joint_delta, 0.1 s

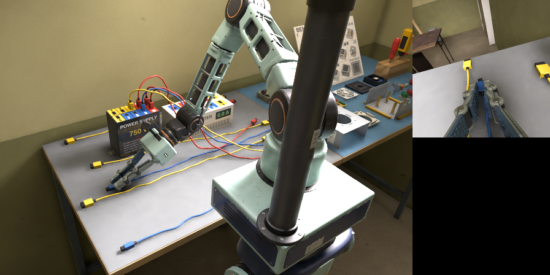R joints 22 67 26 115 74 37 8, 419 261 20, 0 87 -49, 100 0 0, 11. Torso joints 439. Base. Camera -370 523 717, 67 -49 -55, -56 -82 4

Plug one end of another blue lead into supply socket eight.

R497486499505501492508489 B500500500
